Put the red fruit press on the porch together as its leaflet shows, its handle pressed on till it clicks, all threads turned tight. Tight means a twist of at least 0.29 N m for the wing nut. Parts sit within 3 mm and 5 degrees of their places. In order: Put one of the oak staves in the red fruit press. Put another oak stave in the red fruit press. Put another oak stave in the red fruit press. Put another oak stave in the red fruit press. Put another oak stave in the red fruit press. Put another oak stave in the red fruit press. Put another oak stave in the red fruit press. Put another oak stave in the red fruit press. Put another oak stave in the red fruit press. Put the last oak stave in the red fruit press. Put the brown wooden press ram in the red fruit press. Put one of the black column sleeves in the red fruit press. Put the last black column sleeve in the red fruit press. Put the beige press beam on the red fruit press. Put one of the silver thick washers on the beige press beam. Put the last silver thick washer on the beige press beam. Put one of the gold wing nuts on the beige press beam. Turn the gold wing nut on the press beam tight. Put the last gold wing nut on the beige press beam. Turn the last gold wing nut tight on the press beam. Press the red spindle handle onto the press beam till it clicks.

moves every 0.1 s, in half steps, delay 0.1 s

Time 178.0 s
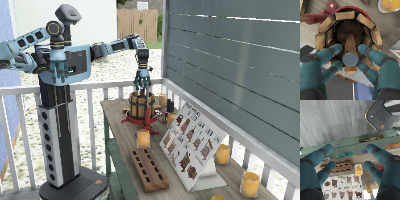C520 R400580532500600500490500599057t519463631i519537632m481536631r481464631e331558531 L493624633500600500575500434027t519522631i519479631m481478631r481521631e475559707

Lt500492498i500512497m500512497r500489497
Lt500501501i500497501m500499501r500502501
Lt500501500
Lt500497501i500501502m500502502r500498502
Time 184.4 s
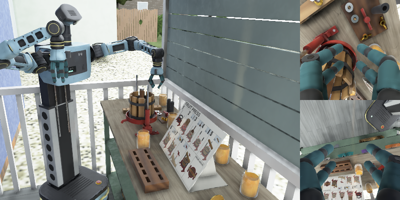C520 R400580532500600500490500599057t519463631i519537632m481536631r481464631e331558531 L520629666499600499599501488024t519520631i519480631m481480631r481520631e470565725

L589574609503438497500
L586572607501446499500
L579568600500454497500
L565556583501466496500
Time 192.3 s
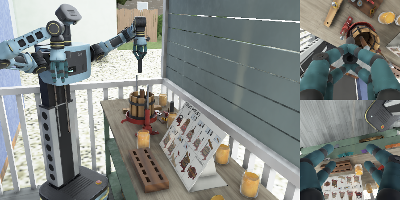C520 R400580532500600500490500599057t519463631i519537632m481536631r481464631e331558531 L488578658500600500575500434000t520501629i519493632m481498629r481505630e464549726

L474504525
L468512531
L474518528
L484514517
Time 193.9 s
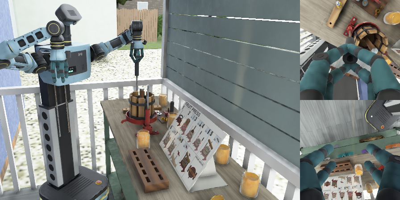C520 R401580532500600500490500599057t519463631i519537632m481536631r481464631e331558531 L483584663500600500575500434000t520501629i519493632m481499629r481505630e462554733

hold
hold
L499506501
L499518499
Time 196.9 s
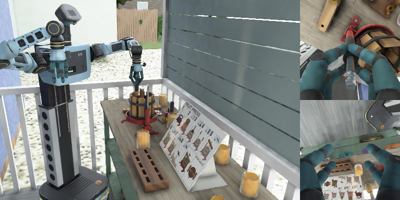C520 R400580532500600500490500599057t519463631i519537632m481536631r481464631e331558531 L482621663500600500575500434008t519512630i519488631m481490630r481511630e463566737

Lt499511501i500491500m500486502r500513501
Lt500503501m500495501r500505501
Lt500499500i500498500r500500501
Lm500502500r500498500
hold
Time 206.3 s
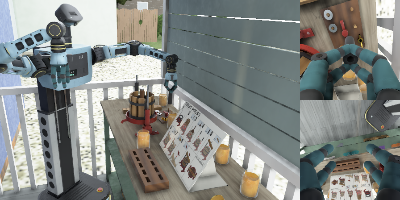C520 R409580511500600500489500599057t519463631i519537632m481536631r481464631e339558509 L539633666501600500600499495000t519503629i519497629m481498630r481504630e475568708

L435400403501590501500
L437402407500592500500
L438404408499592501500
L438408411500592503500
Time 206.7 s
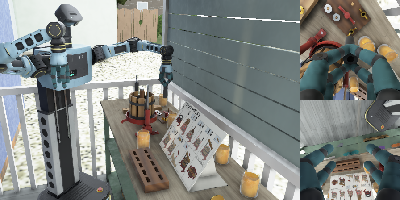C520 R409580511500600500489500599057t519463631i519537632m481536631r481464631e339558509 L530618651501600500587499450000t519503629i519497629m481498630r481504630e475564706

L439410410500594503500
L439408410500594503500e510456446
L438406408499592501500e508454442
L437402404500590500500e505452433
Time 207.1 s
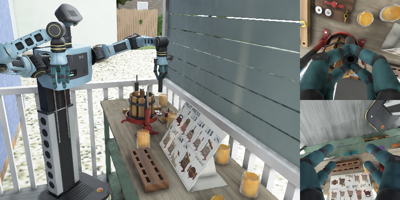C520 R409580511500600500489500599057t519463631i519537632m481536631r481464631e339558509 L519600633500600500541500409000t519503629i519497629m481498630r481504630e477556697

L435402403500586500500e504454426
L435404406499578501500i500514492m500517490r500482490e501456421
L440410413499566501500e496458422
L450426428499548501500
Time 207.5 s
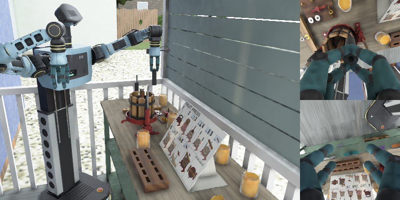C520 R408580511500600500489500599057t519463631i519537632m481536631r481464631e339558509 L509586618500600500498500400000t519503629i519497629m481498630r481504630e477550687

L462442447500532500500
L478468471
L490486490
hold
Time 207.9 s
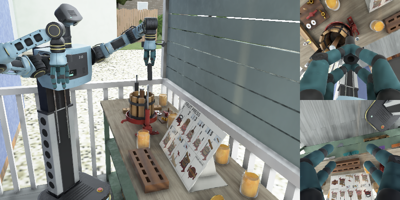C520 R408580510500600500489500599057t519463631i519537632m481536631r481464631e339558509 L503577609500600501479501402000t519503629i519497629m481499630r481505631e476544677

hold
hold
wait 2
Lt499492496
hold
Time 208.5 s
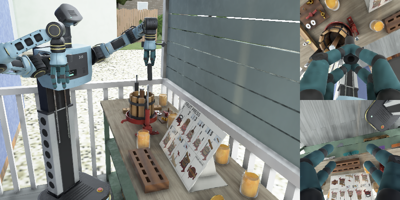C520 R408580511500600500489500599057t519463631i519537632m481536631r481464631e339558509 L504577609500600500479500402000t519503629i519497629m481499630r481505631e476544677

L499498504
Lr500480489
hold
L497496503
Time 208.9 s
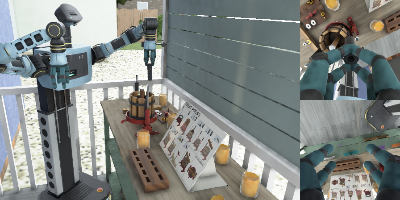C520 R408580511500600500489500599057t519463631i519537632m481536631r481464631e339558509 L504577609500600500479500402000t519503629i519497629m481499630r481505631e476545677

hold
L496498496499500501500t499492496
L491502483494500503500
L488510475492500506500i500514493
L487520473
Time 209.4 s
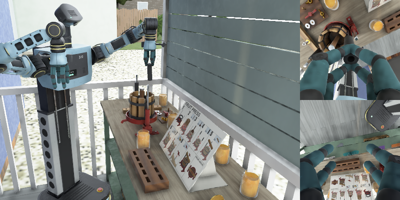C520 R408580511500600500489500599057t519463631i519537632m481536631r481464631e339558509 L503578607499600499479498402000t519503629i519497629m481499630r481505631e476545676

L491520480496500504500
Li500514492
L497502500t499491496
hold
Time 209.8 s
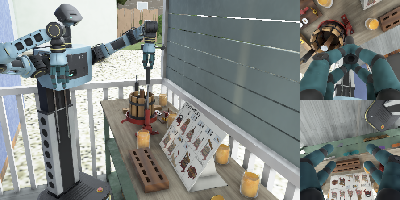C520 R408580510500600500489500599057t519463631i519537632m481536631r481464631e339558509 L502581604496600496479496402000t520503629i519497629m481499630r481505631e477546675

hold
L499500504
L499504504i500515492
L499510504
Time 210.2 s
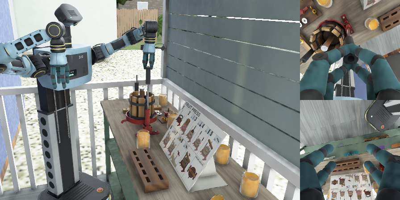C520 R408580511500600500489500599057t519463631i519537632m481536631r481464631e339558509 L502581604496600496479496402000t520503629i519497629m481499630r481505631e477547675

L497512503
L497514503
L497512503
L497508503
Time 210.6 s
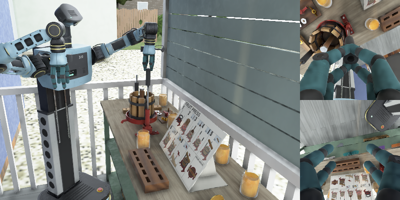C520 R408580511500600500489500599057t519463631i519537632m481536631r481464631e339558509 L502584604497600496480496402000t520503629i519497629m481499630r481505632e478547676

Lt499491495
hold
hold
L499508501
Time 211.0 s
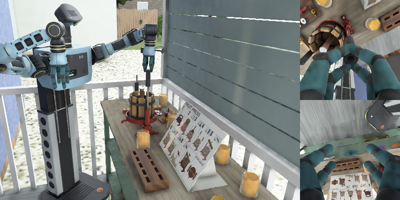C520 R408580511500600500489500599057t519463631i519537632m481536631r481464631e339558509 L502585604497600496479496402000t520502629i519497630m481499630r481505632e478548676

L499518501
L499524501
L499524501
L497516503
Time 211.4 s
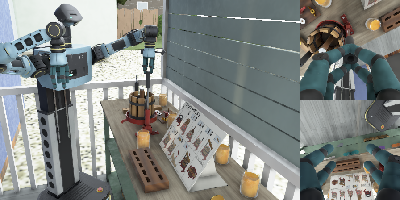C520 R408580511500600500489500599057t519463631i519537632m481536631r481464631e339558509 L502588604497600496479496402000t520502629i519496630m481499630r481505632e478549677

hold
Lr500479488
hold
hold
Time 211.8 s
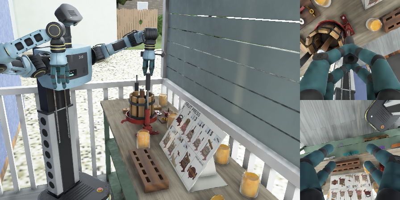C520 R408580511500600500489500599057t519463631i519537632m481536631r481464631e339558509 L502590604497600496479496402000t520502629i519496630m481499630r481505632e479550677

L497520503
L497544503
L497568503e507522507
L499580501e507524510
L497588503
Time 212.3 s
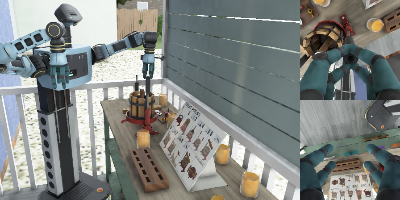C520 R408580511500600500489500599057t519463631i519537632m481536631r481464631e339558509 L502599604497600496479496402000t520502629i519496630m481499630r481505632e480553678

L497590503
L497584503
L497572503
L497554503
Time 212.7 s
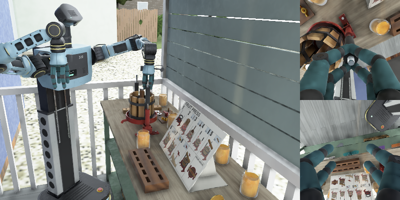C520 R408580511500600500489500599057t519463631i519537632m481536631r481464631e339558509 L502614604497600496479496402000t520502629i519496630m481499630r481505632e482559679

L497538503
L497522503
hold
hold
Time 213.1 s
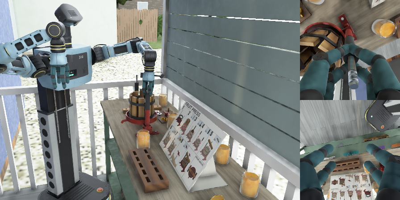C520 R408580511500600500489500599057t519463631i519537632m481536631r481464631e339558509 L502621604497600496479496402000t520502629i519496630m481499630r481505632e482561680

hold
hold
Lt499494497i500514493m500513493r500482490
L499500501t499503500i500502497m500500498r500494495
Lt499514502i500489501m500486501r500509499
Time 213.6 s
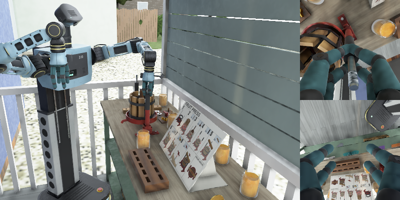C520 R408580511500600500489500599057t519463631i519537632m481536631r481464631e339558509 L502621604497600496480496402000t520503629i519497630m481499629r481506632e482561680

Lt499517503i500483502m500481502r500514500
Lt499518502i500481502m500479502r500517500
Li500484501m500482501r500515500
Lt500503500i500495500m500494500r500505500
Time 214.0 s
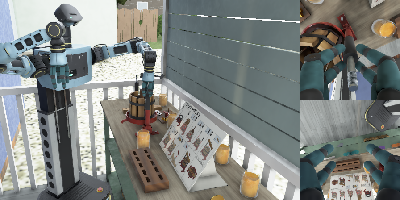C520 R408580511500600500489500599057t519463631i519537632m481536631r481464631e339558509 L502621603497600496479496402026t519521631i519479631m481479631r481520631e482561679

Lt500499500i500501500m500500501
Li500503500m500503500r500498500
Lr500498500
hold
Lm500501500
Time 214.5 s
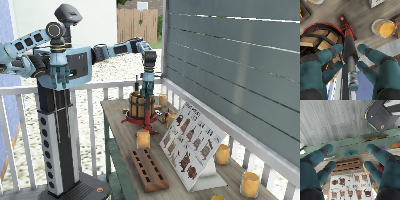C520 R408580511500600500489500599057t519463631i519537632m481536631r481464631e339558509 L502621604497600496479496402024t519520631i519480631m481479631r481520631e482561679

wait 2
L497474503t500512500i500488500m500488500r500512500
L497446503t500517500i500483500m500483500r500517500
L499416501
L500402508
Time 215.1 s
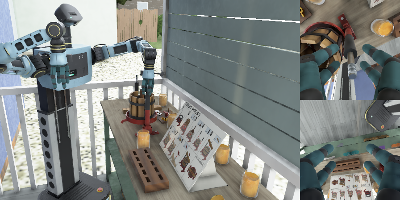C520 R408580511500600500489500599057t519463631i519537632m481536631r481464631e339558509 L501616604497600496479495402047t519533631i519469631m481469631r481531631e482560680

L504412540501504499500e488468522
L512438577503506497500e486480556
L517484610504510496500e485502582
L520526621507510496500
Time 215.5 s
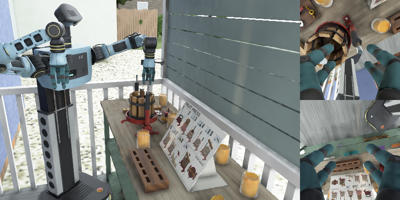C520 R408580510500600500489500599057t519463631i519537632m481536631r481464631e339558509 L503602611498600497477496403058t519537631i519463631m481463631r481537631e480555684

L516554600506510497500
L509558566
L502542532504504498500
hold
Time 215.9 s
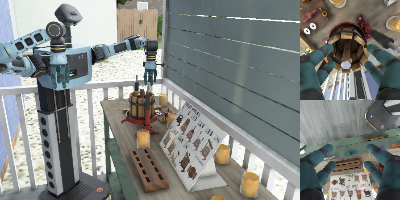C520 R408580511500600500489500599057t519463631i519537632m481536631r481464631e339558509 L505610627500600499472499404058t519537631i519463631m481463631r481537631e477559698

L497506503
L499500501500500500500
hold
B500500501
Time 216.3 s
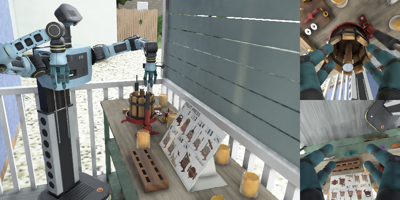C520 R408580511500600500489500599057t519463631i519537632m481536631r481464631e339558509 L506612628500600500471500404058t519537631i519463631m481463631r481537631e477560699

B499501509
B498504525
B496506542
B495508555
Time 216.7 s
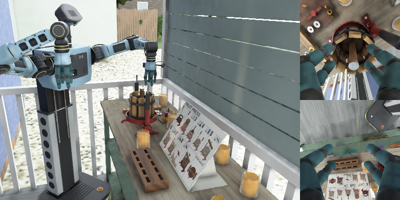C520 R416580514500600500482500598057t519463631i519537632m481536631r481464631e348558508 L505612638500600500478500402058t519537631i519463631m481463631r481537631e472560708

B494509564
L497500506 B494509567
B494508564
B495507555
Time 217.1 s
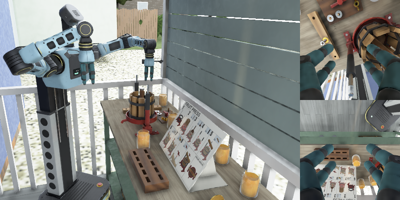C520 R438580531500600500464500593057t519463631i519537632m481536631r481464631e371558511 L502612669500600500497500400058t519537631i519463631m481463631r481537631e456560731

B496506542
B498504525
hold
hold
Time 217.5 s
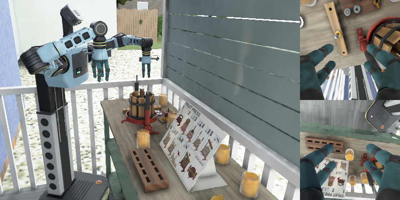C520 R446580540500600500456500590057t519463631i519537632m481536631r481464631e381558514 L498612683500600500506500400058t519537631i519463631m481463631r481537631e447560739

hold
hold
hold
hold
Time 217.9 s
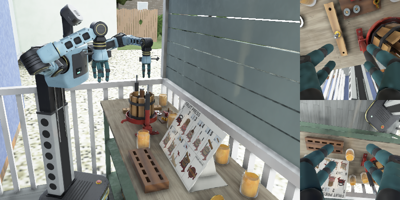C520 R446580539500600500456500590057t519463631i519537632m481536631r481464631e381558514 L498612681500600500505500400058t519537631i519463631m481463631r481537631e447560739

hold
hold
hold
R497502500 L497502500
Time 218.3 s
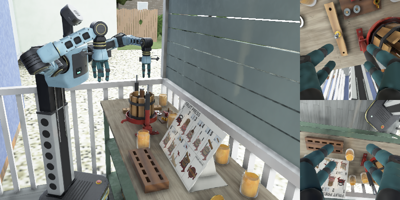C520 R446580539500600500456500590057t519463631i519537632m481536631r481464631e381558514 L498612682500600500505500400058t519537631i519463631m481463631r481537631e447560739

R496514502e503514500 L497514500e501514499
R497530503e503530500 L497532503e501532499
R499546501e501546501 L499546501e501546499
R500552500e501552501 L499552501e501552499
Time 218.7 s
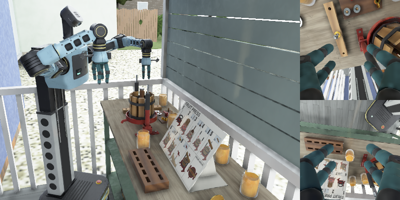C520 R446584539500600500456500590057t519463631i519537632m481536631r481464631e381562513 L498617682500600500505500400058t519537631i519463631m481463631r481537631e447565739

R497548500e501550501 L499546501e501552499
R497532500e503536500 L497532500e500536497
Le501518499
hold
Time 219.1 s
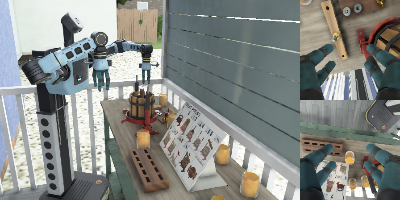C520 R446591539500600500456500590057t519463631i519537632m481536631r481464631e381569514 L498623682500600500505500400058t519537631i519463631m481463631r481537631e447572739

hold
L499500501
hold
hold
L499520513500498500500
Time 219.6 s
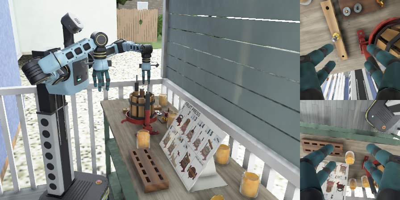C520 R446591539500600500456500590057t519463631i519537632m481536631r481464631e381569514 L498623682500600500505500400058t519537631i519463631m481463631r481537631e447572739

L502544527500496500500
L507576545500490500500
L512600558500484500500
L515620566500480500500
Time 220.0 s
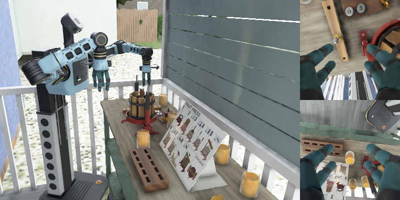C520 R446591539500600500456500590057t519463631i519537632m481536631r481464631e381569514 L499632686500600500509500400058t519537631i519463631m481463631r481537631e446576743

L513630568500478500500
L512632561500478497500
L508628549500480497500e497532506
L505608532500486497500
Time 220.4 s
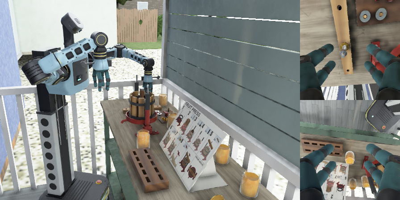C520 R446591539500600500456500590057t519463631i519537632m481536631r481464631e381569514 L502654697499600500522500402058t519537631i519463631m481463631r481537631e444584745

L500580517501490499500
L499546507
hold
hold
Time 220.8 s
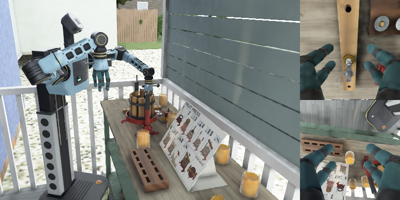C520 R446591539500600500456500590057t519463631i519537632m481536631r481464631e381569514 L502668701499600500528501404058t519537631i519463631m481463631r481537631e445586744

L497500500
hold
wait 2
L500498500
hold
